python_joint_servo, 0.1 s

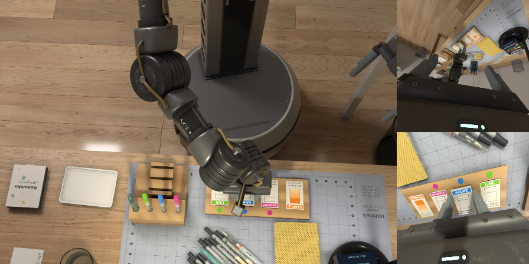R joints 49 10 -47 53 -77 -51 -57, 589 -146 41, 10 3 -99, -25 -97 -5, 43. L joints 101 43 -108 119 -42 1 92, 498 126 320, 15 -55 -82, 96 26 0, 110. Torso joints 824. Camera 887 -320 1221, -39 7 -92, 20 98 -1
right.servo_j([0.861, 0.170, -0.815, 0.916, -1.344, -0.897, -1.003])
right.gripper.move(0.043)
left.servo_j([1.758, 0.743, -1.882, 2.081, -0.735, 0.014, 1.600])
left.gripper.move(0.110)
torso.move(0.824)

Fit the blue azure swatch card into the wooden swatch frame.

right.servo_j([0.858, 0.168, -0.821, 0.905, -1.323, -0.893, -1.021])
right.gripper.move(0.038)
